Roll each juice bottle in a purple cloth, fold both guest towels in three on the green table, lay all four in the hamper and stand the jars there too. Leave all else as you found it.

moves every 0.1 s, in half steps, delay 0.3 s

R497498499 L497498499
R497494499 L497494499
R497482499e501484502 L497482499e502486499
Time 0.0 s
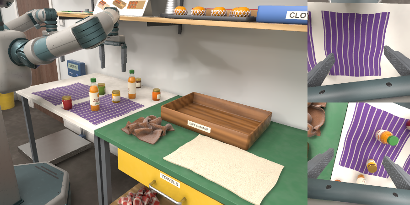C521 R449571553500600500413500550128e444517470 L345574620500600500413500550128e289514683

R497464499e501468502 L497464499e502468499
R496444498e501452502 L497446499e500452500
R496434498e502444503 L497436499e500444500
R496432498e502442503 L497434499e500442500
R497438499e502442503 L497438499e502444499
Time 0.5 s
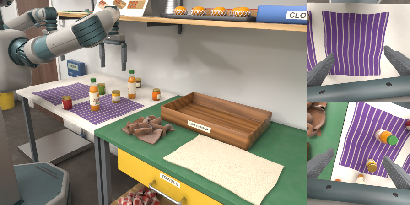C521 R449569553500600500413500550128e444515470 L346572620500600500413500550128e289512683

R497442499e502444503 L497442499e502444499
R497444499e501446502 L496444498e503446501
R497442499e501446502 L496444498e502446499
R497446499e501450502 L496448498e503450501
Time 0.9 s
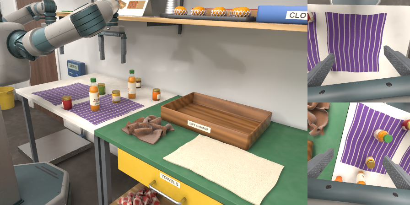C521 R449559553500600500413500550128e444506470 L346562620500600500413500550128e289502683

R497454499e504454502 L497454499e501454502
R497468499e503464501 L497468499e502466503
Re504478502
hold
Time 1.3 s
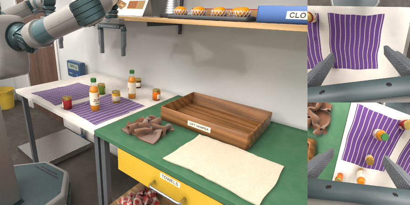C521 R449550553500600500413500550128e443497470 L345553620500600500413500550128e289493683

hold
hold
hold
B497498499
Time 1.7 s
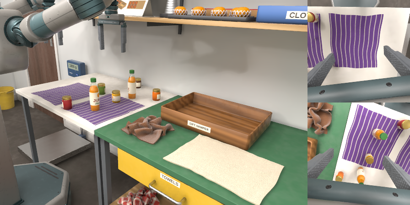C521 R449546553500600500413500550128e444492470 L345549620500600500413500550128e289489683

B491492496
B481484493
B472477489
B464471486
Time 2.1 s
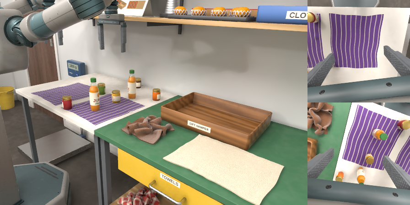C521 R449546553500600500413500550128e444492469 L346549620500600500413500550128e290489683

B458466483
B454462481
B451460481
B451460481
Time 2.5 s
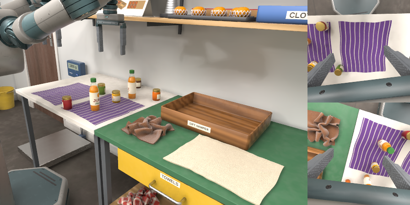C521 R452546525500600500416500554128e443492441 L352549596500600500416500554128e300488662

B452461481
R496496501 B455464481
B460468484
B467473486
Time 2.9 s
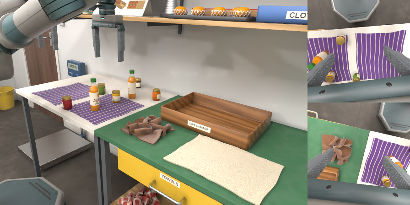C521 R455546489500600500419500559128e441492406 L360549566500600500419500559128e310489635

B475479490
B484486493
B493494497
hold
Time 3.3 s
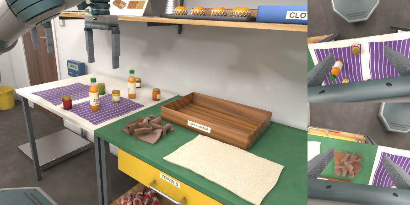C521 R456546463500600501422499562128e439492382 L363549544500600500422500562128e317489615

hold
hold
hold
hold
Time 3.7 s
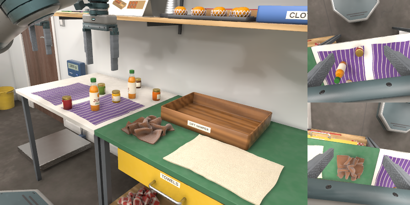C521 R456546460500600500422500563128e438492378 L364549542500600500422500562128e318489613

hold
hold
hold
L505510504492488498500
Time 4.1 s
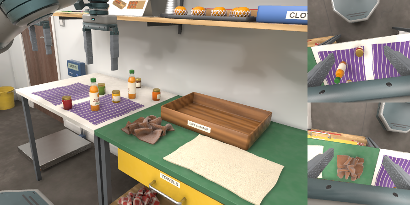C521 R456546460500600500422500563128e438492378 L364549541500600500422500563128e318489613

L513522505485478496497
L521532510477468494500
L523534513476466492500
L525534515474464494500
